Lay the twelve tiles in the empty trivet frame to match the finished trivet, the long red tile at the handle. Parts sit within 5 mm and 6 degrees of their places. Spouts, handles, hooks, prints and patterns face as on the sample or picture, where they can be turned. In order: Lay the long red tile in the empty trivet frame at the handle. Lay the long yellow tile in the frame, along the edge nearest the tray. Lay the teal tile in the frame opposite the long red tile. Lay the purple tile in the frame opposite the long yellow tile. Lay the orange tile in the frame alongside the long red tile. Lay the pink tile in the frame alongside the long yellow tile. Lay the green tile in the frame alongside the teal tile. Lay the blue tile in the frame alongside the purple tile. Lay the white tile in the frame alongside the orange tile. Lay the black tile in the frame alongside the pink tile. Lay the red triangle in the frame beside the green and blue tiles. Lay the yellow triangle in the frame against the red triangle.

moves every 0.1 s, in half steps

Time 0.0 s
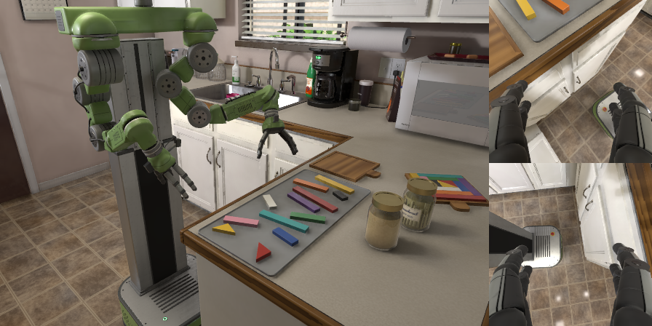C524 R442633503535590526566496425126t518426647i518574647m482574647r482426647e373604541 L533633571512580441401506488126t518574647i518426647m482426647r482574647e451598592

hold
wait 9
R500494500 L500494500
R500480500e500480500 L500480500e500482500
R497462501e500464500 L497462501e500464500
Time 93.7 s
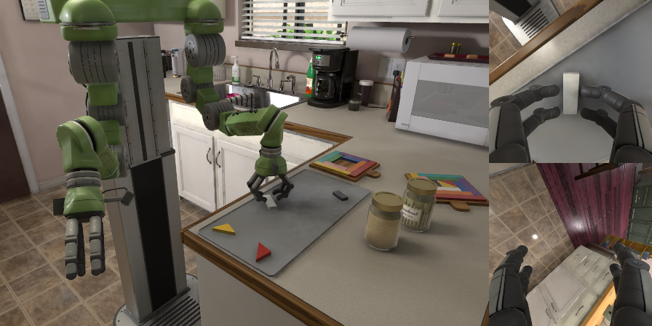C524 R428608371515579440533439428126t518426647i518574647m482574647r482426647e403599472 L519635479500600500597500524027t518521631i518478631m482478631r482523630e476586542

L499518502t500499500i500505500m500506500r500495500
Lt500498500i500505500m500506500r500495500
Lt500497500i500505500m500506500r500495500
Lt500497500i500505500m500501499r500500501
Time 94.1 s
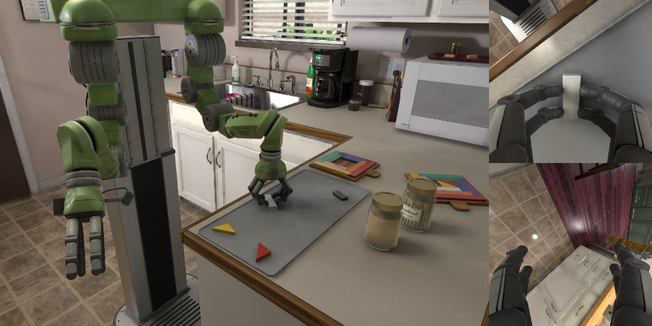C524 R428608371515579440533439428126t518426647i518574647m482574647r482426647e403599472 L519637479500600500597500524019t518519631i518483631m482483632r482518631e476587542

Lt500496500i500505500m500500499r500501500
Lt500499498i500504497m500505497r500495497
Lt500497497i500507496m500508497r500493496
Li500507495m500508496r500492496
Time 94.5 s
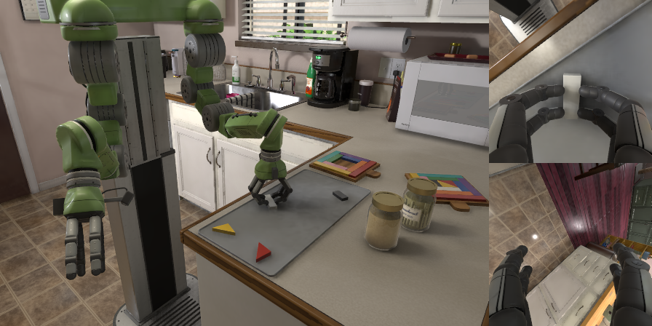C524 R428608371515579440533439428126t518426647i518574647m482574647r482426647e403599472 L519637479500600500597500524019t518519631i518484631m482484631r482519631e476587542

Lt500495497i500508496m500509496r500491496
L501496503m500510496r500490496
L501488503t500494497i500509495m500511495r500489495
L504476505500496500500i500510494
L512468512500490500500
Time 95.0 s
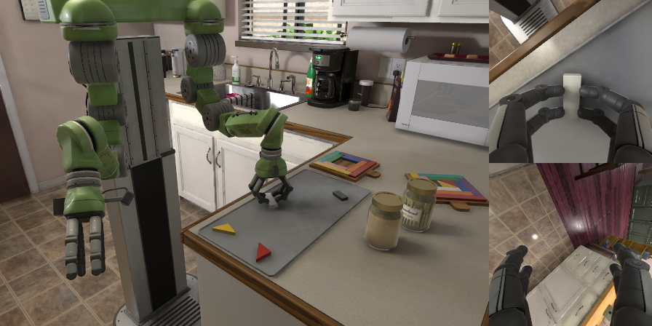C524 R428608371515579440533439428126t518426647i518574647m482574647r482426647e403599472 L519635480500600500597500525019t518519631i518484631m482484631r482519631e476586542

L527466521500482500500
L543472533500470500500
L550480540500464500500
L554486543500462500500
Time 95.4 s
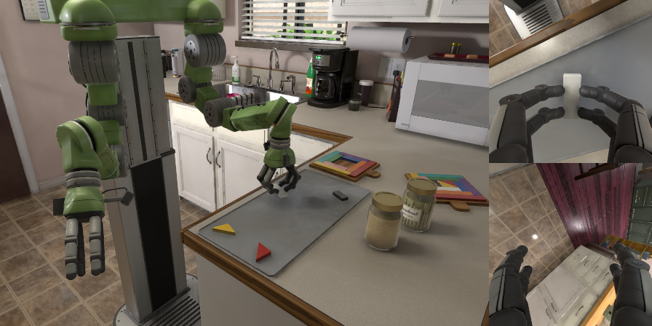C524 R428608371515579440533439428126t518426647i518574647m482574647r482426647e403599472 L527630485500600500590500543019t518519631i518484631m482484631r482519631e478582543

L555488541500462500500
L555490541500462500500
L554490543501462498500
L554492543501462498500
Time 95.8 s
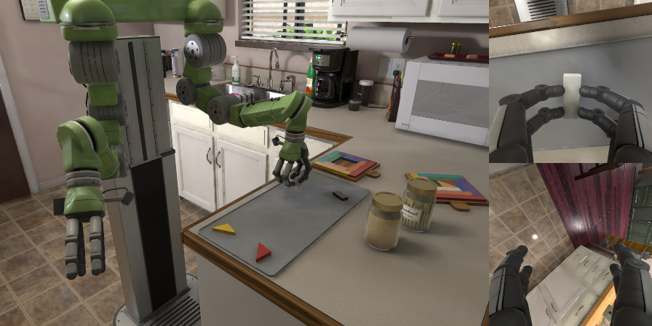C524 R428608371515579440533439428126t518426647i518574647m482574647r482426647e403599472 L539628494499600500575501566019t518519631i518484631m482484631r482519631e482580544

L554494543501462498500t500493496m500512493r500488494
L553494544500462500500
L551496543500462500500
L551496543501462498500
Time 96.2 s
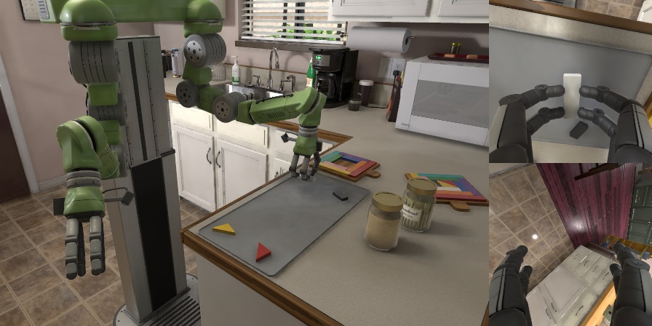C524 R428608371515579440533439428126t518426647i518574647m482574647r482426647e403599472 L550627502499600500554501584019t518519631i518484631m482484631r482519631e487578544

L551496543501462498500
L551496543501462498500
L553498544501462498500
L552498546501462498500
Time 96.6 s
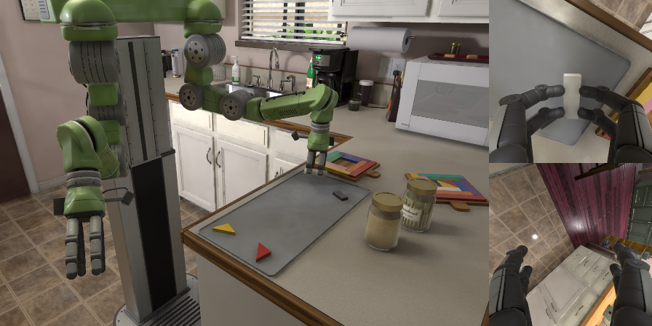C524 R428608371515579440533439428126t518426647i518574647m482574647r482426647e403599472 L562626511499600500528500596019t518519631i518484631m482484631r482519631e494576545

L550498545498462499500
L548498544498462499500
L547500546501462498500
L548500544501462498500
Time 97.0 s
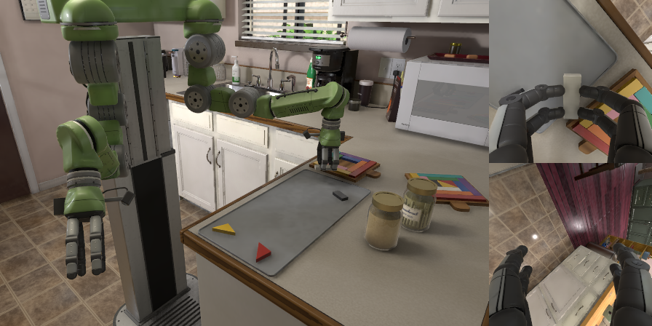C524 R428608371515579440533439428126t518426647i518574647m482574647r482426647e403599472 L572626520499600500500500600019t518519631i518484631m482484631r482519631e500574546

L548500544501462498500
L548500544501462498500
L547500546501462498500
L545500545498462499500
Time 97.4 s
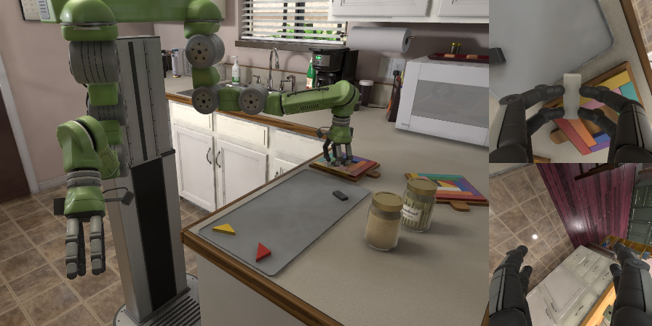C524 R428608371515579440533439428126t518426647i518574647m482574647r482426647e402599472 L583627530499600500473500596019t518519631i518484631m482484631r482519631e509571548

L545502545498462499500
L546502543501462498500
L546504543501462498500
L545506545501462498500
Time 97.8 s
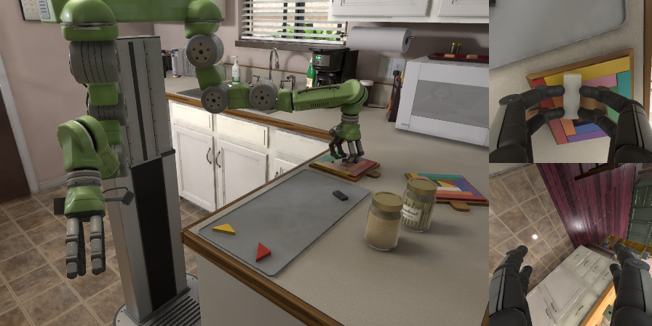C524 R428608371515579440533439428126t518426647i518574647m482574647r482426647e402599472 L593628539499600500447500585019t518519631i518484631m482484631r482519631e517568551

L541508540501466498500
L534506533501472498500
L523508524499478497500
L513508517499486497500
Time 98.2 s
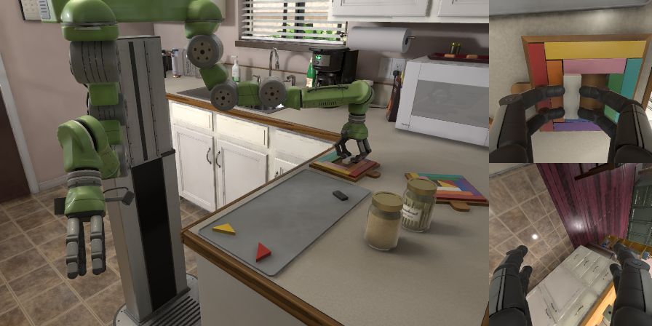C524 R428608371515579440533439428126t518426647i518574647m482574647r482426647e402599472 L601630546499600500430500572019t518519631i518484631m482484631r482519631e524566553

L506506509501492498500
hold
hold
hold
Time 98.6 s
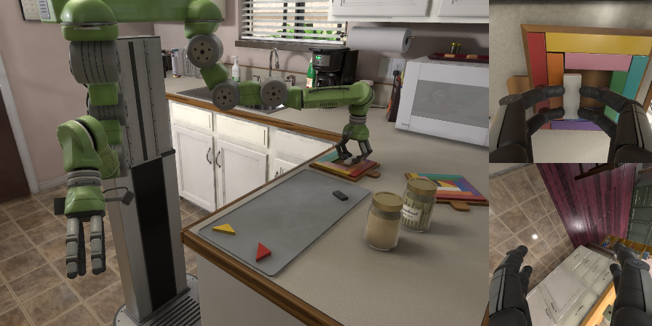C524 R428608371515579440533439428126t518426647i518574647m482574647r482426647e402599472 L602631547500600500428500569019t518519631i518484631m482484631r482519631e525566554

hold
L497498501
L496498500
hold
hold
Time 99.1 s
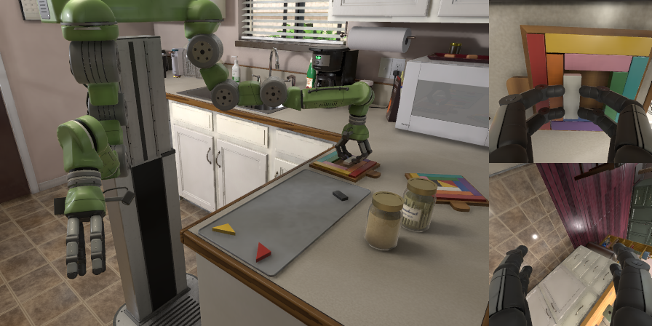C524 R428608371515579440533439428126t518426647i518574647m482574647r482426647e402599472 L602631547500600500428500569019t518519631i518484631m482484631r482519631e525566553

hold
L497502498
L497510498
L496514500498502499500
L497512501
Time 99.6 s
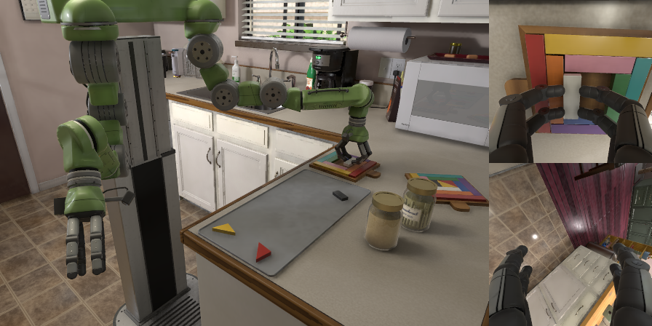C524 R428608371515579440533439428126t518426647i518574647m482574647r482426647e402599472 L602633546500600500428500570019t518519631i518484631m482484631r482519631e525567553

L497508501500500500500
L500504500
L498502499
L498504499
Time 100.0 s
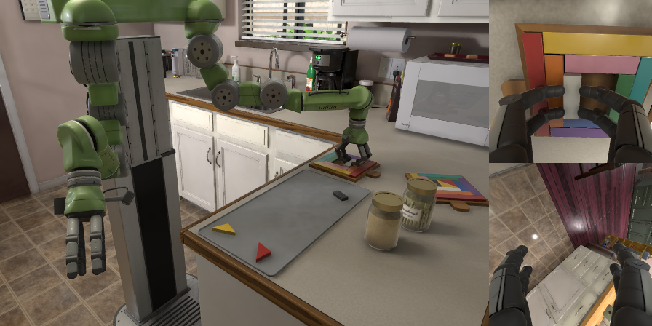C524 R428608371515579440533439428126t518426647i518574647m482574647r482426647e402599472 L602635546500600500428500570019t518519631i518484631m482484631r482519631e525568553

hold
hold
hold
Lt500497499i500505498m500506497r500494498
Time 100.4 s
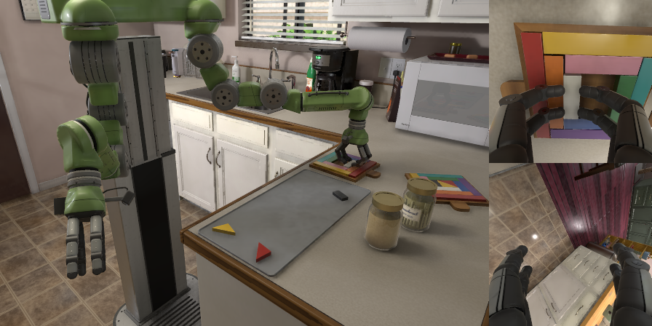C524 R428608371515579440533439428126t518426647i518574647m482574647r482426647e402599472 L602635546500600500428500570019t518519631i518484631m482484631r482519631e525568553

L497500501t500499500i500501500m500501500r500499500
Lt500501500i500499500m500499500r500501500
L497498501t500502500i500498500m500498500r500502500
L497490501t500503500i500497500m500497500r500503500
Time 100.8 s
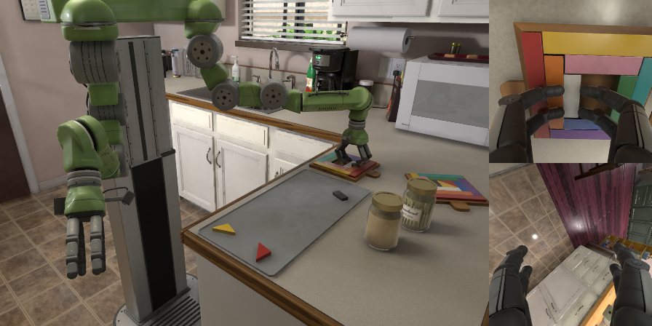C524 R428608371515579440533439428126t518426647i518574647m482574647r482426647e402599472 L602636546500600500428500570021t518520631i518483631m482483631r482520631e525568553

L497482498500502500500t500507500i500491500m500491500r500507500
L492476490500510500500i500490500m500490500
L488476481500518500500
L485478472500528500500
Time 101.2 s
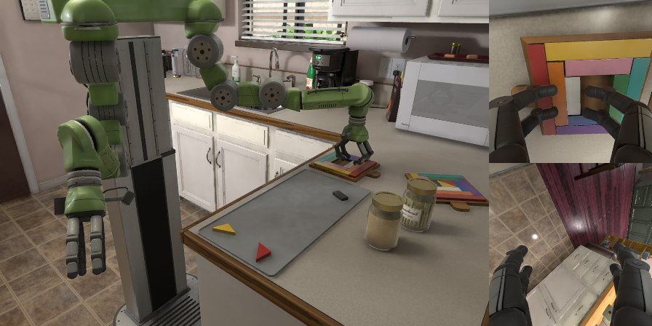C524 R428608371515579440533439428126t518426647i518574647m482574647r482426647e403599472 L601631543500600500435500576037t518526631i518474631m482474631r482526631e524567552

L483480463500536500500
L480484460500540500500
L479490461500540500500
L479490461500540500500
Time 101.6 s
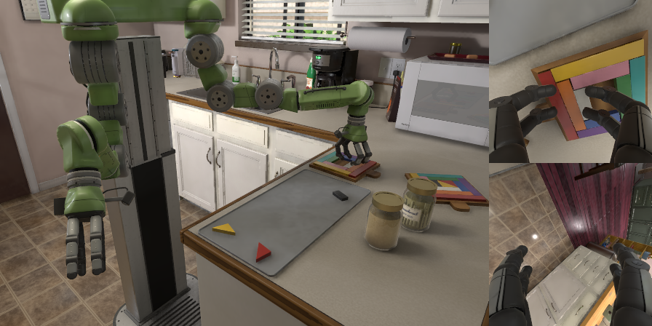C524 R428608371515579440533439428126t518426647i518574647m482574647r482426647e402599472 L597629535501600500459500591038t518527631i518473631m482473631r482526631e521567549

L479494461499540502500
L480494460499540502500
L480494460500538500500
L480494460500538500500
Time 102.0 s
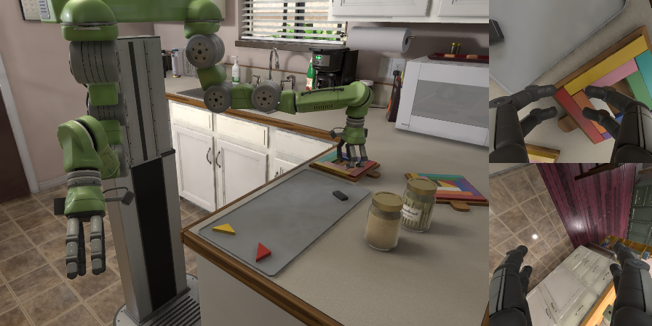C524 R428608371515579440533439428126t518426647i518574647m482574647r482426647e402599472 L593627526500600500487500599038t518527631i518473631m482473631r482526631e519568546

L479496461500540500500
L479498461500540500500
L479498461500540500500
L480496460499540502500
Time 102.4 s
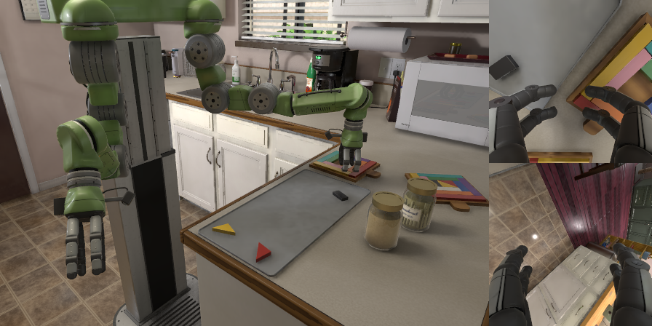C524 R428608371515579440533439428126t518426647i518574647m482574647r482426647e403599472 L589627518500600500516500599038t518527631i518473631m482473631r482526631e516570542

L480498460499540502500
L482500461500538500500
L479500461500540500500
L479500461500540500500
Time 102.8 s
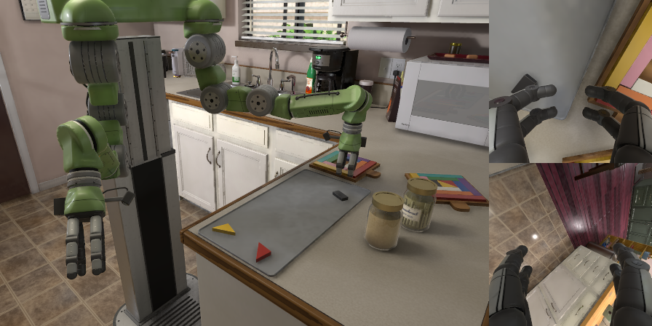C524 R428608371515579440533439428126t518426647i518574647m482574647r482426647e403599472 L586627509500600501544500590038t518527631i518473631m482473631r482526631e515571539

L479500461498540499500
L481502462498538499500
L481502462500538500500
L482502461500540500500
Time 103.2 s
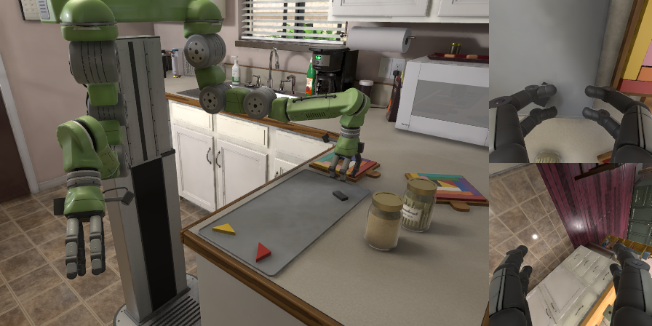C524 R428608371515579440533439428126t518426647i518574647m482574647r482426647e402599472 L582628501500600500568500574038t518527631i518473631m482473631r482526631e513572536

L480504460500540500500
L479506461499540502500
L481506462499538502500
L483506466498534499500
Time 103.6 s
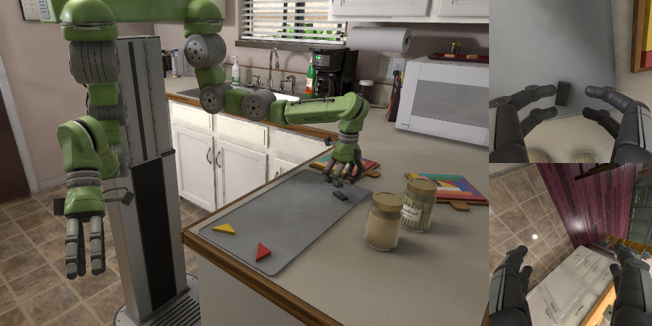C524 R428608371515579440533439428126t518426647i518574647m482574647r482426647e403599472 L578629493499600500586500551038t518527631i518473631m482473631r482526631e512573532

L487508475498526499500
L489508484500518500500
L494506491500510500500
L498504496
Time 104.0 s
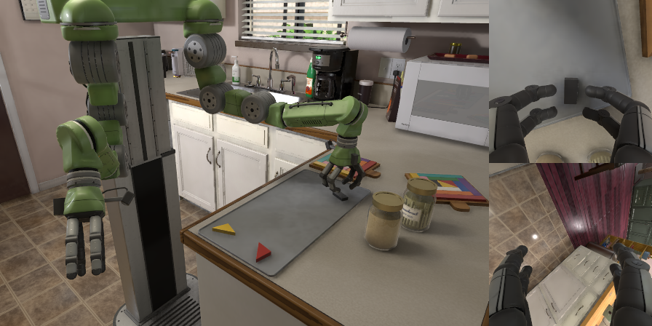C524 R428608371515579440533439428126t518426647i518574647m482574647r482426647e402599472 L577631489500600500591500541038t518527631i518473631m482473631r482526631e511574530

L498500499500502500500
hold
hold
L498516503t500495500i500503500m500503500r500496500
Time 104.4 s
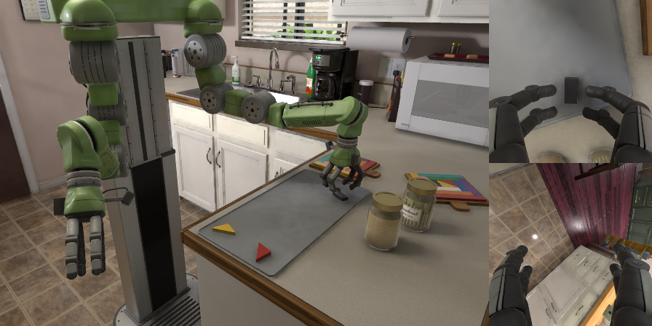C524 R428608371515579440533439428126t518426647i518574647m482574647r482426647e402599472 L577631489500600500591500540038t518527631i518473631m482473631r482526631e511574530

L500530504498502499500t500493500i500505500m500506500r500494500
L500532504i500505500
L501522503i500505500m500506500r500494500
L499512502i500505500m500506500r500494500
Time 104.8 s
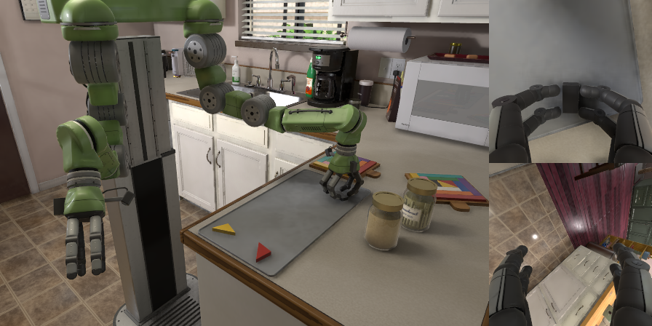C524 R428608371515579440533439428126t518426647i518574647m482574647r482426647e402599472 L577638489500600500592500540025t518520631i518479631m482480631r482519631e511577530

Lt500499500i500505500m500506500r500494500
Lt500498500i500505500m500506500r500494500
Lt500497500i500505500m500500499r500499499
Lt500496500i500501500m500500499
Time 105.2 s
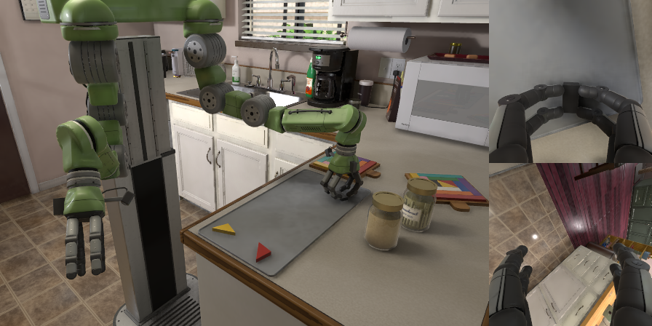C524 R428608371515579440533439428126t518426647i518574647m482574647r482426647e402599472 L577637489500600500592500540019t518518631i518483631m482482631r482517632e511577530

Lt500501499i500501499m500502498r500497498
Lt500498498i500505497m500506498r500494498
Lt500496497i500509495m500509496r500491496
Li500509496m500510496r500490496
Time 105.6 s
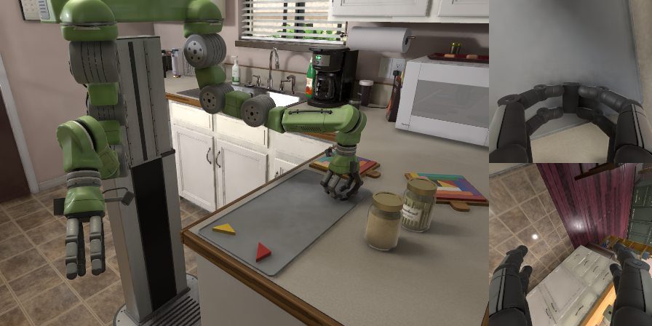C524 R428608371515579440533439428126t518426647i518574647m482574647r482426647e402599472 L577637489500600500592500540019t518518630i518483631m482482631r482517631e511578530

L498492503t500495497i500510495m500511495r500489494
L500482504i500511495r500488494
L502466515500496500500t500494497m500512494r500487493
L506456532500492500500i500512494
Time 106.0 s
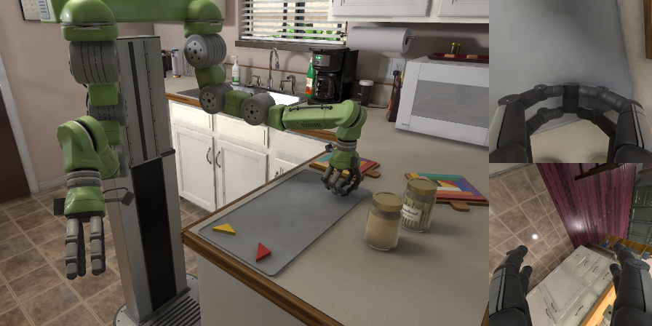C524 R428608371515579440533439428126t518426647i518574647m482574647r482426647e402599472 L577633491500600500591500541019t518518630i518483631m482483631r482517631e511576531

L511458566500488500500
L517466595500482500500
L523478611500478500500
L524486614500478500500
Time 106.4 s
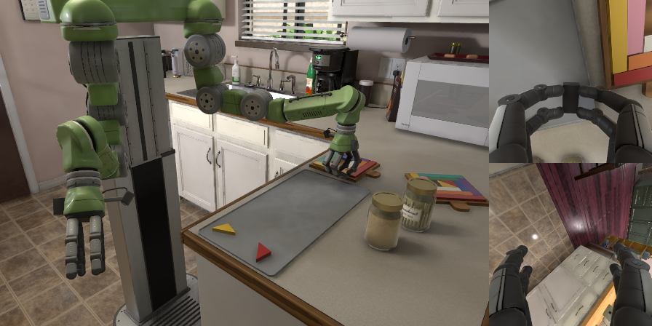C524 R428608371515579440533439428126t518426647i518574647m482574647r482426647e402599472 L581627510501600499585500553019t518518630i518483631m482483631r482517631e510575539

L524492614502478501500
L524496614502478501500
L522504612502478501500
L522508610500478500500
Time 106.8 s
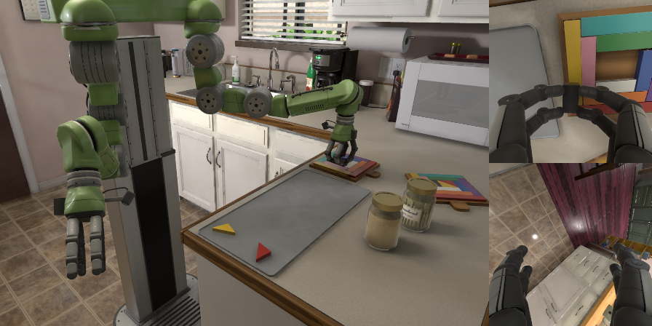C524 R428608371515579440533439428126t518426647i518574647m482574647r482426647e403599472 L587627534500600499575501566019t518518630i518483631m482483631r482517631e512575548

L519510594500480500500
L515514575501484498500
L508516547501490498500
L503514525
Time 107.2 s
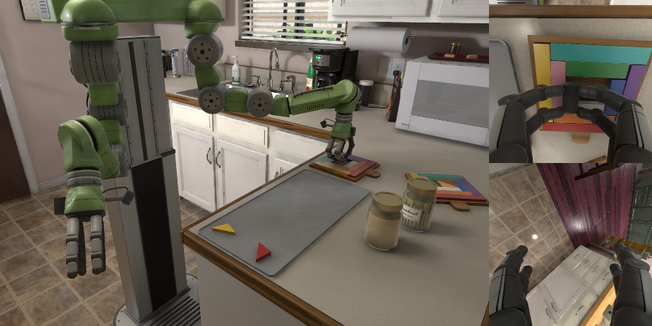C524 R428608371515579440533439428126t518426647i518574647m482574647r482426647e402599472 L590630548500600499568501573019t518518630i518483631m482483631r482517631e513576555

L499508509
hold
L497498501
hold
hold
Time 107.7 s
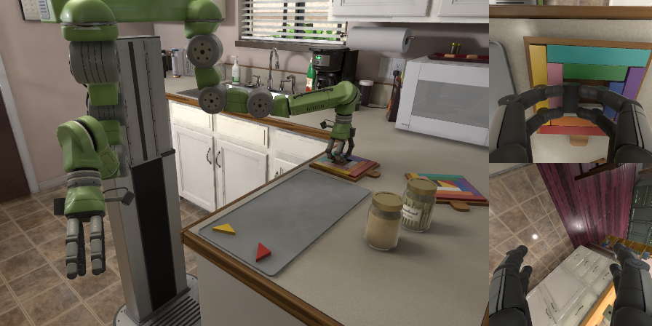C524 R428608371515579440533439428126t518426647i518574647m482574647r482426647e403599472 L590631549500600499568500573019t518518630i518483631m482483631r482517631e513577555

L497504501
L497510498
L497514498
L497512501
